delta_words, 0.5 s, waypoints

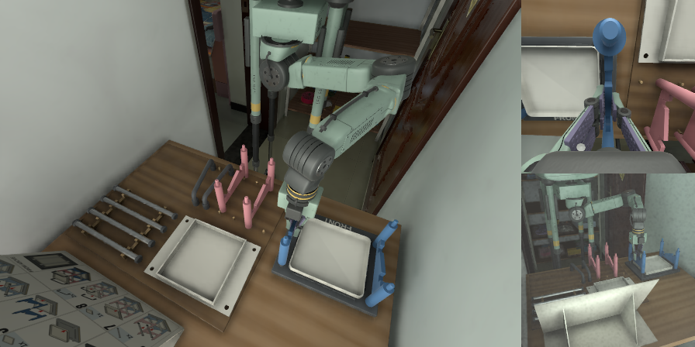R 85 539 301, 0 100 0, -92 0 40, 9. Base. Camera 643, 0 75 66, 100 0 0

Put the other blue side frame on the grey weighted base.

R down 8 close 9 B500500500
